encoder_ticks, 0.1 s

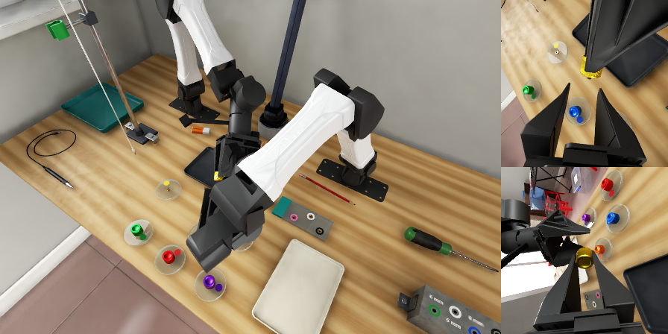R joints 69 3 128 -5 124 -96, 332 38 142, 76 42 -49, -15 -63 -77, 24. L joints 18 31 82 70 47 47, 369 56 117, -23 -64 -73, -57 70 -43, 41. Camera 618 311 634, -53 -35 -77, -54 84 -1
2831,2083,3508,1993,3460,958,24,2247,2401,2978,2840,2581,2588,41

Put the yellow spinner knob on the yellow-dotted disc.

2820,2063,3494,2094,3441,969,14,2248,2389,2983,2842,2619,2525,0
